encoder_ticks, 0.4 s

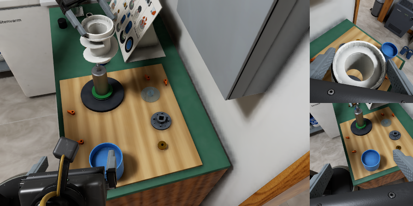R joints 83 50 -57 123 -65 22 -97, 453 -132 390, 2 76 -65, 100 0 3, 110. L joints 98 79 -86 131 -44 5 -83, 483 288 367, 51 -63 -59, -78 -63 0, 91. Torso joints 820. Camera 541 -329 837, 12 57 -81, 99 -12 6
2989,2621,1397,3446,1309,2294,947,110,3157,2952,1069,3543,1552,2100,1105,91,820

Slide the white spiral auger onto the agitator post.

2989,2621,1397,3447,1309,2294,948,110,3068,3010,1028,3553,1635,2077,1002,81,820
